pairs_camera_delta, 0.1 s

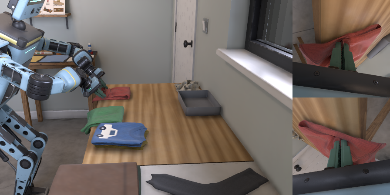R -249 -10 1640, 61 50 62, -74 64 21, 3. L -253 -58 1766, 65 76 -5, 74 -64 -19, 3. Base. Camera 602, 0 -93 -36

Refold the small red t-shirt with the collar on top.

R: position x=-2 y=+1 z=+0 rotation rx=-0.1 ry=+0.1 rz=+0.1 grip=-3 | L: position x=-4 y=+2 z=+1 rotation rx=+0.1 ry=-0.1 rz=+0.2 grip=-3
